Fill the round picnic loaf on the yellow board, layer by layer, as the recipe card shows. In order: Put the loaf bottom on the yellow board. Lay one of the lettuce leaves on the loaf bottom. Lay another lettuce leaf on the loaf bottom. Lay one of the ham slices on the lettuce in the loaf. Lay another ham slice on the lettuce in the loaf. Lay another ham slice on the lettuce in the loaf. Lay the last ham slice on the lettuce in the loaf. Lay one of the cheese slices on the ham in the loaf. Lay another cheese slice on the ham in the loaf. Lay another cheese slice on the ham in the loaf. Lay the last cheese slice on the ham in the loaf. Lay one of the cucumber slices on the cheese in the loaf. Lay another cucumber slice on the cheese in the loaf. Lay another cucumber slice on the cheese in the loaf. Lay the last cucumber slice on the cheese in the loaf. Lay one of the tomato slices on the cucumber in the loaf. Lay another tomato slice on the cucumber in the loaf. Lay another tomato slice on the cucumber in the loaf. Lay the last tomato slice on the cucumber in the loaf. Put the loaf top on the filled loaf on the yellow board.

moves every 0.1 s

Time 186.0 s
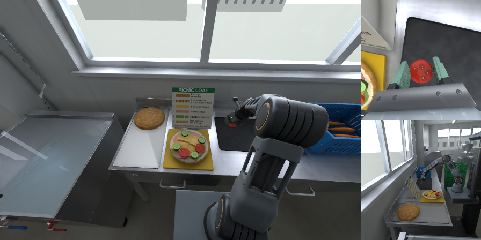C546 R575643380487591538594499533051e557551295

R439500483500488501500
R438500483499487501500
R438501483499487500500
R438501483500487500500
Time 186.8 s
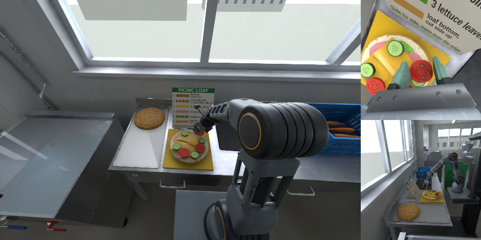C546 R524643365475591532577499564051e541544283

R476512494500495500500
R488517498
R496517499
R499510500
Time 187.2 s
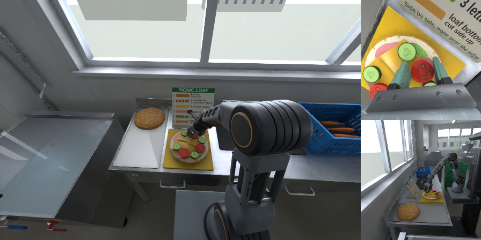C546 R517650363474592531574499567051e539546287

hold
hold
hold
R501500501500500501512
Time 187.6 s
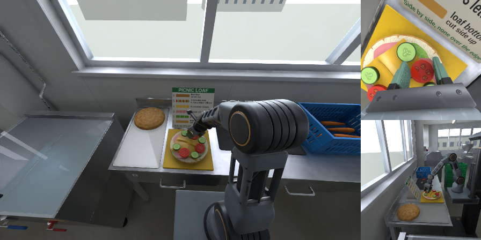C546 R517650363474591531574499567051e539546287

hold
R500500500
hold
hold
